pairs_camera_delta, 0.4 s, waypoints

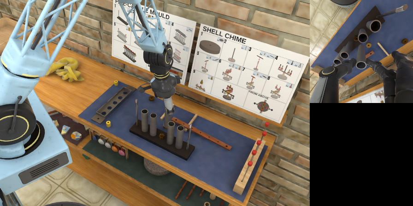R 55 16 1259, 16 68 72, -20 -69 70, 24, tips 0 -25 175, 30 94 177, 0 22 177, -30 98 175. Camera 1078, 1 -72 -70

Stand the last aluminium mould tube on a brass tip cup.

position x=-25 y=+29 z=-14 rotation rx=-0.9 ry=+9.1 rz=+9.0 grip=-15 thumb thumb_x=+0 thumb_y=+12 thumb_z=-4 index index_x=+0 index_y=+0 index_z=+0 middle middle_x=+0 middle_y=-19 middle_z=-7 ring ring_x=+0 ring_y=-1 ring_z=+0
